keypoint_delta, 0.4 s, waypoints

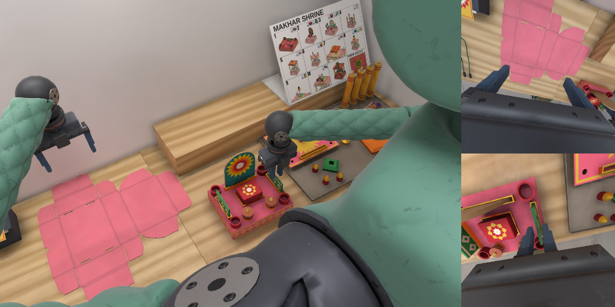R 109 930 754, 0 100 0, 88 0 47, 18. L -455 725 661, 0 100 0, 83 0 56, 110. Base. Camera 1043, -3 74 67, 100 4 0

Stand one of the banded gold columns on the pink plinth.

R541450553476499494521499505 L500500500500500500500500500 B500500500
